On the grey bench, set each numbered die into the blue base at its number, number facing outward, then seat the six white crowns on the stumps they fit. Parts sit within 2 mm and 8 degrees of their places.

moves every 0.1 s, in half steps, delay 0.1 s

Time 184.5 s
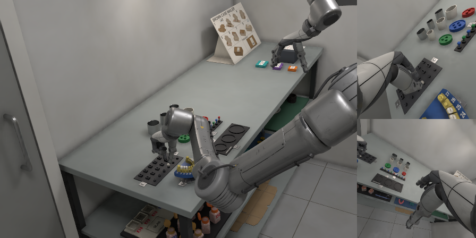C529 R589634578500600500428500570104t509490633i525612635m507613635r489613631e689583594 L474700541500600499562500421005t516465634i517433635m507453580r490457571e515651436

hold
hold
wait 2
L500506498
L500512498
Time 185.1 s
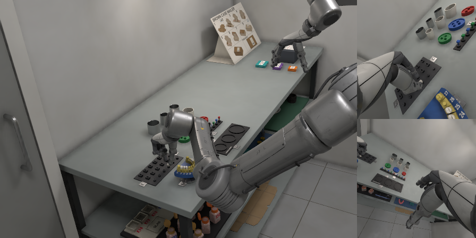C529 R589634578500600500428500570104t509490633i525612635m507613635r489613631e689583594 L474701541500600500562500422005t516465634i517433635m507453580r490457571e515651436

L500516498
L499514496502500500500
hold
hold
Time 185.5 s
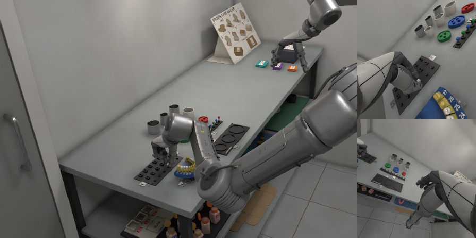C529 R589634578500600500428500570104t509490633i525612635m507613635r489613631e689583594 L474704541500600500562500421005t516465634i517433635m507453580r490457571e516652436

L500498498
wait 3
Lt500497500i500503500
Lt501495500i501504500
Li501505500
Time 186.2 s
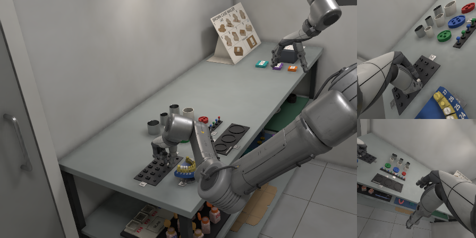C529 R589634578500600500428500570104t509490633i525612635m507613635r489613631e689583594 L474704541500600500562500421003t516463634i517435635m507453580r490457571e517652436

Lt501496500i501505500
Lt500498499i500502499
Lm500500498r500500499
Lr500500498
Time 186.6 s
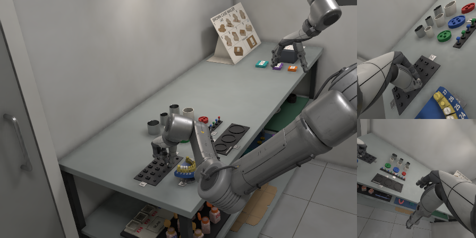C529 R589634578500600500428500570104t509490633i525612635m507613635r489613631e689583594 L474704541500600500562500421000t517461634i517437636m507453580r490457571e516652436

Lm500500498
L501492496m500500498r500500498
L501478496
L500466498500492500500e491488504
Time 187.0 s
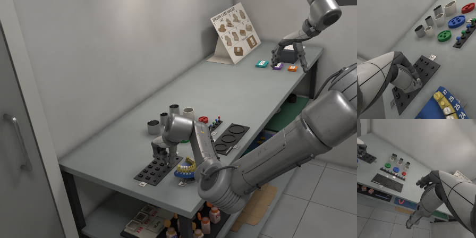C529 R589634578500600500428500570104t509490633i525612635m507613635r489613631e689583594 L474703541500600500562500421000t517461634i517437635m507453578r490457569e516651436

L500462498500478500500
L502462498500468500500
L505466497500462500500
L507468495500460500500
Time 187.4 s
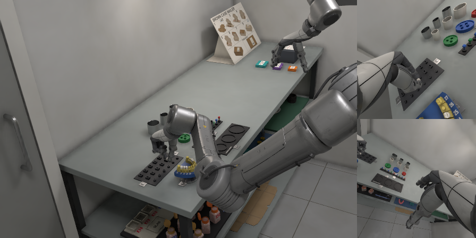C529 R589634578500600500428500570104t509490633i525612635m507613635r489613631e689583594 L474696541500600501574500433000t517461634i517437635m507453577r490457568e517652438

L511470494500460500500
L514472493498462500500
L516476491498462500500
L519478490500460500500
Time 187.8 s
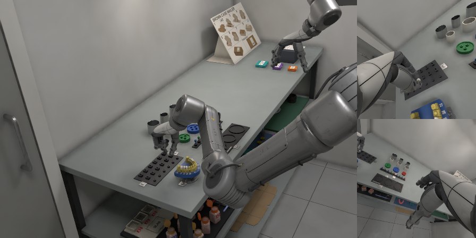C529 R589634578500600500428500570104t509490633i525612635m507613635r489613631e689583594 L476690540500600500590500457000t517461634i517437635m507453577r490457568e522654443

L521482488500460502500
L525486489498462502500e522502533
L525488489498462500500e519502535
L525490487498460500500e523502535
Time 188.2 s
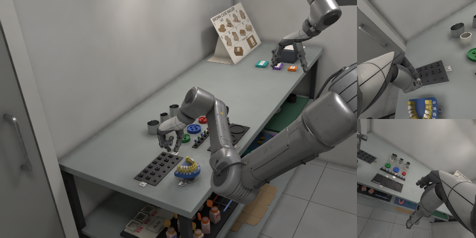C529 R589634578500600500428500570104t509490633i525612635m507613635r489613631e689583594 L481687538500600501599500484000t517461634i517437635m507453577r490457568e526655449

L528494485498460500500
L528496485498460500500
L528498485498460500500
L530500486500460500500
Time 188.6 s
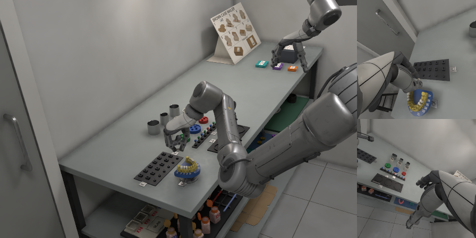C529 R589634578500600500428500570104t509490633i525612635m507613635r489613631e689583594 L486686535500600500599500513000t517461634i517437635m507453577r490457568e532657455

L530502484500462500500
L530506484498464500500
L528512485498468500500
L521516488498478500500
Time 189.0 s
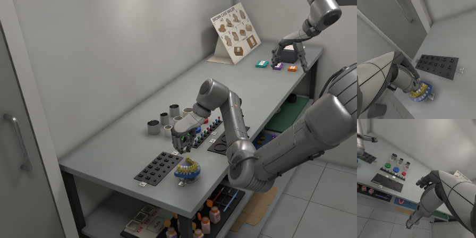C529 R589634578500600500428500570104t509490633i525612635m507613635r489613631e688583594 L492687533500600501592500539000t517461634i517437635m507453577r490457568e539658460

L512520492
L503516495
L501508496
hold
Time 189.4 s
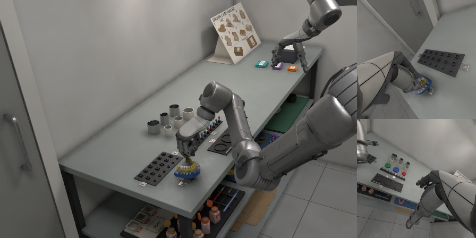C529 R589634578500600500428500570104t509490633i525612635m507613635r489613631e688583594 L494690532500600500589500545000t517461634i517437635m507453577r490457568e541659460

hold
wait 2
L502500498500494500500
L502502498500490500500
L502504498
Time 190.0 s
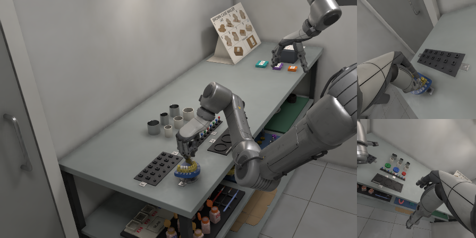C529 R589634578500600500428500570104t509490633i525612635m507613635r489613631e688583594 L495691532500600500588500548000t517461634i517437635m507453577r490457568e542659462

L501504496
L501504496
L501504496
L501506496
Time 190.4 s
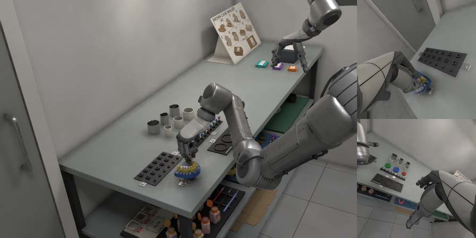C529 R589634578500600500428500570104t509490633i525612635m507613635r489613631e688583594 L495692532500600499587500549000t517461634i517437635m507453577r490457568e542659462

L500504498
L500502498
hold
hold
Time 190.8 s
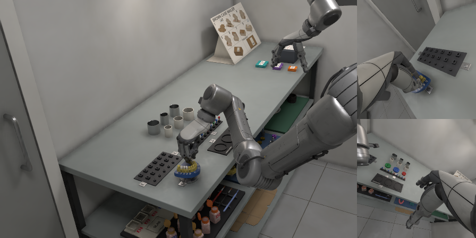C529 R589634578500600500428500570104t509490633i525612635m507613635r489613631e688583594 L495693532500600499587500549000t517461634i517437635m507453577r490457568e543659462

hold
hold
hold
Lt500499500i500501500
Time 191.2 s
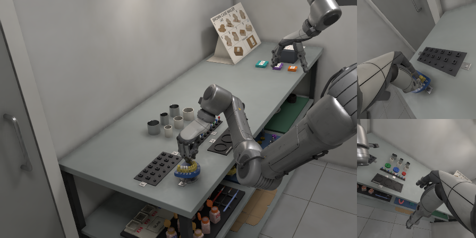C529 R589634578500600500428500570104t509490633i525612635m507613635r489613631e688583594 L495693532500600499587500549000t517461634i517437635m507453577r490457568e543659462

Lt500501500i500501500
Li500499500
Lt500501500
Lt500501500i500498500
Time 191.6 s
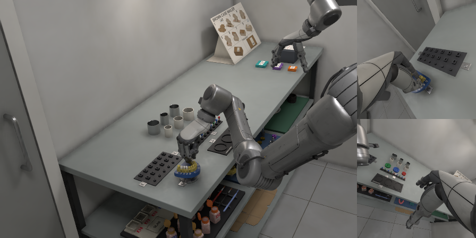C529 R589634578500600500428500570104t509490633i525612635m507613635r489613631e688583594 L495693532500600499587500549002t516463634i517437635m507453577r490457568e543659462

hold
L499492496t500502500
L497480495m500500502r500500502e487490503
L489472494500506500500i499499500
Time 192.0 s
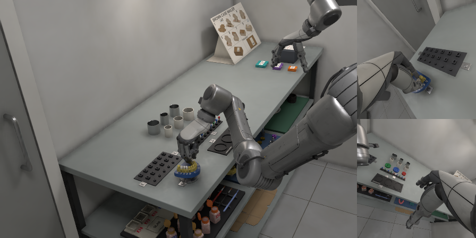C529 R589634578500600500428500570104t509490633i525612635m507613635r489613631e688583594 L495692532500600499587500549004t516464634i517435635m507453577r490457569e542659461

L479470492500520500500t500501500m500500502r500500502
L471474490502530500500t499503500i499496500
L468478487502536500500t499507500i499493500m500500501
L468484487500538500500t499509500i500490500
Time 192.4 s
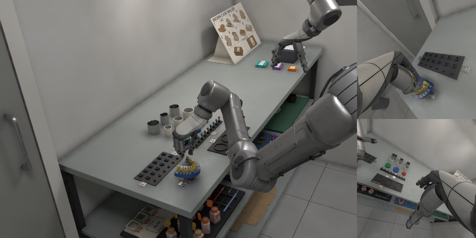C529 R589634578500600500428500570104t509490633i525612635m507613635r489613631e688583594 L490687531500600500594500535008t516467634i517433635m507453580r490457571e536659455

L468488487500538500500t499509500i500490500
L468490487500538500500t499506500
L468490487502538500500
L470490488502536498500e462490457
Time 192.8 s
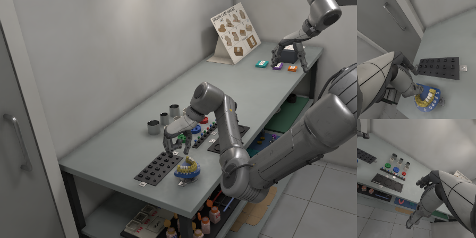C529 R589634578500600500428500570104t509490633i525612635m507613635r489613631e689583594 L483684528500600499600500508023t514476634i517422635m507453580r490457571e529658446

L470490488502536498500
L468490487500538500500
L468490487502538500500
L468490489502538500500
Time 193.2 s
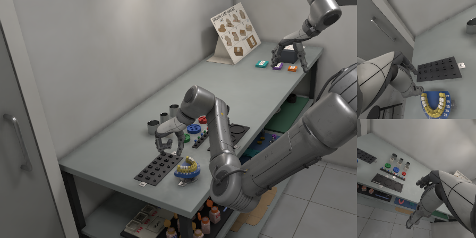C529 R589634578500600500428500570104t509490633i525612635m507613635r489613631e689583594 L477683526500600499598500480024t514477634i517422635m507453580r490457571e521656437

L466490489502536500500
L466490487502534500500
L470490488500530498500
L477490491500524498500
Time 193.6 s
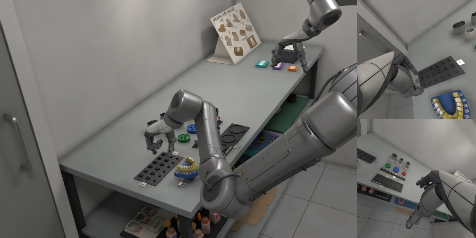C529 R589634578500600500428500570104t509490633i525612635m507613635r489613631e689583594 L469681524500600500589500454024t514477634i517422635m507453580r490457571e515652429

L483492492502514500500
L491496494502508500500
hold
L500498498
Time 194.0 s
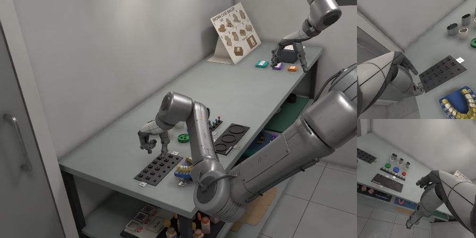C529 R589634578500600500428500570104t509490633i525612635m507613635r489613631e689583594 L466680523500600500585500447024t514477634i517421635m507453580r490457571e514651427

hold
hold
hold
hold
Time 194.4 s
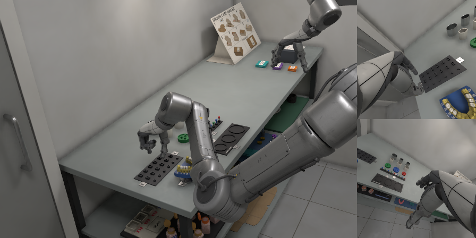C529 R589634578500600500428500570104t509490633i525612635m507613635r489613631e689583594 L466680523500600500585500447024t514477634i517421635m507453580r490457571e514651427

hold
hold
hold
hold
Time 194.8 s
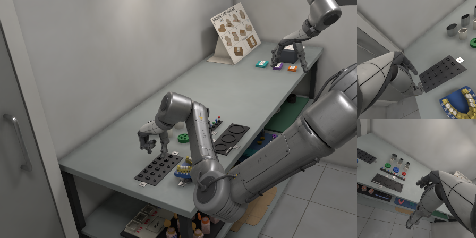C529 R589634578500600500428500570104t509490633i525612635m507613635r489613631e689583594 L466680523500600500585500447024t514477634i517421635m507453580r490457571e514651427

done
